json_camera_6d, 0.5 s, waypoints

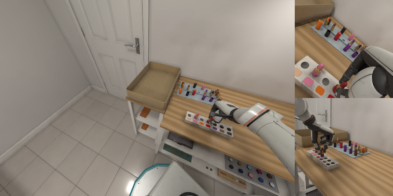R 390 130 610, 2 64 77, 33 -73 60, 0, tips 22 51 176, 22 82 178, 9 64 89, -14 61 79, -31 60 72. Base. Camera 611, 0 -66 -75
{"arm": {"position": [0.390, 0.130, 0.610], "rotation": [-0.945, -0.241, 0.221, 0.327, -0.730, 0.600], "gripper": 0.000, "thumb": [0.022, 0.051, 0.176], "index": [0.022, 0.082, 0.178], "middle": [0.009, 0.064, 0.089], "ring": [-0.014, 0.061, 0.079], "little": [-0.031, 0.060, 0.072]}, "base": [0.000, 0.000, 0.000]}

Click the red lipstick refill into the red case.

{"arm": {"position": [0.389, 0.130, 0.610], "rotation": [-0.945, -0.240, 0.221, 0.326, -0.727, 0.604], "gripper": 0.012, "thumb": [0.022, 0.040, 0.176], "index": [0.021, 0.093, 0.178], "middle": [0.009, 0.063, 0.095], "ring": [-0.014, 0.061, 0.083], "little": [-0.030, 0.057, 0.075]}, "base": [0.000, 0.000, 0.000]}
